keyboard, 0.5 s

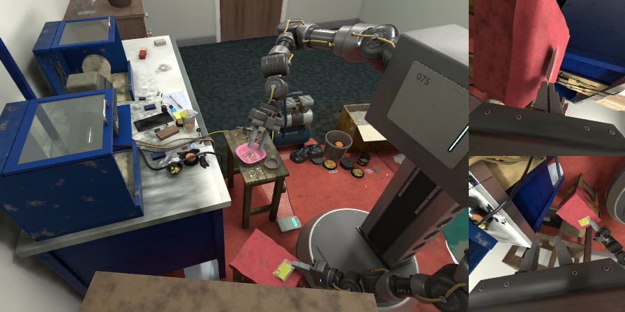R 79 674 709, -33 80 -51, 89 44 11, 31. L 241 1049 437, -79 38 49, -32 -93 20, 2. Camera 1456, 0 72 70, 100 0 0

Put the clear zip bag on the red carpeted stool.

L> a4 f12 w3 x1
